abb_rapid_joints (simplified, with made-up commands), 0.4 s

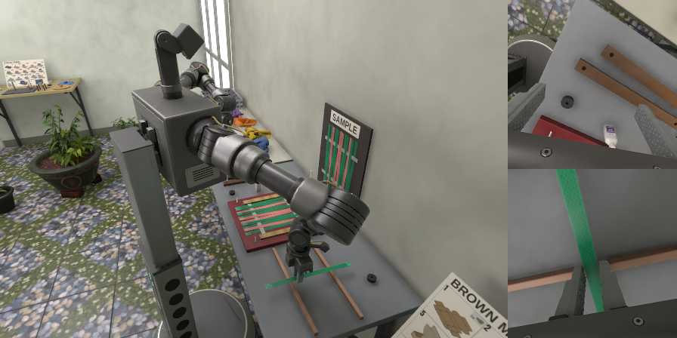R joints 67 76 -120 126 -46 -33 -36, 237 -441 59, 0 0 -100, -29 -96 0, 18. L joints 99 43 -125 129 -63 -13 81, 385 295 177, 0 0 -100, 100 0 0, 110. Torso joints 931. Base. Camera -263 -936 908, 48 72 -51, 82 -57 -3
T_ROB_R: MoveAbsJ [66.6,76.5,-120.2,125.7,-45.6,-32.9,-35.9], v10, fine, tool0;
T_ROB_R: g_MoveTo 18.4;
T_ROB_L: MoveAbsJ [98.6,43.1,-125.3,128.9,-62.7,-13.0,80.8], v10, fine, tool0;
T_ROB_L: g_MoveTo 110.0;
Set_torso [930.6];
Set_base [0.0,0.0,0.0];

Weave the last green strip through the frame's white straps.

T_ROB_R: MoveAbsJ [69.3,51.3,-124.5,136.9,-60.4,-44.7,4.4], v300, fine, tool0;
T_ROB_R: g_MoveTo 17.4;
T_ROB_L: MoveAbsJ [98.4,43.2,-125.4,128.9,-62.6,-13.2,80.6], v10, fine, tool0;
Set_torso [931.9];
Set_base [-0.1,0.0,0.0];
